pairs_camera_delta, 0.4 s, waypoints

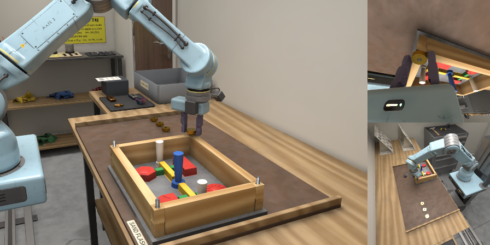R 37 23 1021, -2 95 32, 84 19 -50, 37. Base. Camera 445, 1 -95 -32

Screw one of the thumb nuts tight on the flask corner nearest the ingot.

position x=+2 y=-5 z=+14 rotation rx=+0.7 ry=-49.6 rz=-17.1 | base forward=+0 left=-1 turn_left=+0.0
